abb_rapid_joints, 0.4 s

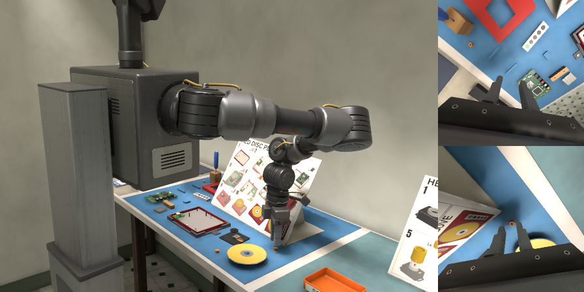R joints 83 31 -117 117 -65 -19 28, 402 -219 37, 0 0 -100, -57 -82 0, 24. L joints 102 47 -124 103 -64 2 -98, 499 372 131, 1 1 -100, -89 -46 -1, 36. Torso joints 795. Base. Camera -483 -906 622, 66 71 -25, 73 -68 1
T_ROB_R: MoveAbsJ [82.9,31.1,-116.9,116.9,-64.6,-18.8,27.6], vmax, fine, tool0;
T_ROB_R: g_MoveTo 23.7;
T_ROB_L: MoveAbsJ [102.0,46.7,-124.2,103.2,-63.6,1.9,-98.0], vmax, fine, tool0;
T_ROB_L: g_MoveTo 35.8;
Set_torso [794.8];
Set_base [0.0,0.0,0.0];

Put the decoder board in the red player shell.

T_ROB_R: MoveAbsJ [82.2,31.0,-117.0,116.1,-64.1,-19.1,26.8], vmax, fine, tool0;
T_ROB_L: MoveAbsJ [94.8,54.6,-123.8,117.7,-61.9,-11.1,-121.0], vmax, fine, tool0;
Set_torso [800.2];
